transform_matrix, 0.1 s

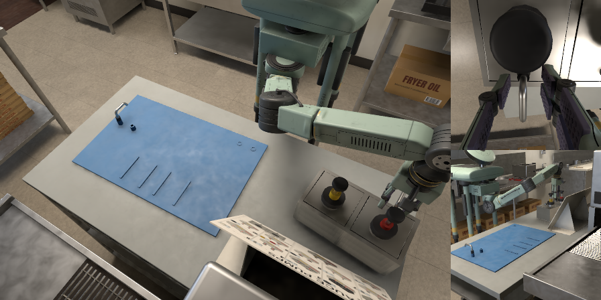R 551 445 1071, -3 0 -100, -14 -99 0, 40. Base. Camera 1031 275 1774, -49 -33 -81, -50 86 -5
matrix: 0.990 -0.140 -0.032 0.551 -0.140 -0.990 0.004 0.445 -0.033 0.000 -0.999 1.071; gripper: 0.040
base: 0.000 0.000 0.000

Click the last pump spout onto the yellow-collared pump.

matrix: 0.991 -0.133 -0.032 0.556 -0.133 -0.991 0.002 0.417 -0.032 0.002 -0.999 1.113
